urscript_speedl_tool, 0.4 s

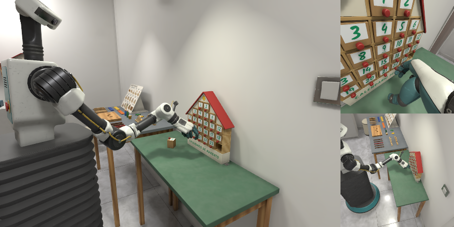R 111 395 1031, 26 88 39, 86 -3 -51, 53, tips 15 13 125, 23 81 125, 6 80 125, -10 41 65, -22 39 60. Base. Camera 506, 0 24 97, 100 2 0

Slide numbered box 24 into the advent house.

speedl(in_tool([0.055, -0.140, 0.021, 0.66, -0.35, -0.79]), a=5)
rq_move(113)
set_thumb([0.000, 0.000, 0.000])
set_index([0.000, 0.000, 0.000])
set_middle([0.000, 0.000, 0.000])
set_ring([0.000, 0.000, 0.000])
set_little([0.000, 0.000, 0.000])
set_base([0.000, 0.000, 0.000])
